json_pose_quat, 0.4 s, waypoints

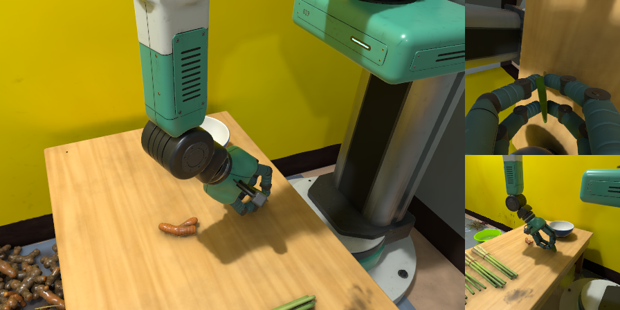R 303 84 46, -63 -23 -74, 69 25 -67, 0, tips 18 -7 146, 18 9 145, -18 8 146, -18 -8 145. Camera 566 527 523, -34 -71 -61, -92 39 5
{"arm": {"position": [0.303, 0.084, 0.046], "rotation": [0.209, -0.535, -0.764, 0.295], "gripper": 0.000, "thumb": [0.018, -0.007, 0.146], "index": [0.018, 0.009, 0.145], "middle": [-0.018, 0.008, 0.146], "ring": [-0.018, -0.008, 0.145]}}

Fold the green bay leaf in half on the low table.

{"arm": {"position": [0.331, 0.094, 0.029], "rotation": [0.141, -0.557, -0.794, 0.199], "thumb": [0.018, -0.004, 0.145], "index": [0.018, 0.005, 0.144], "middle": [-0.018, 0.005, 0.144], "ring": [-0.018, -0.004, 0.144]}}
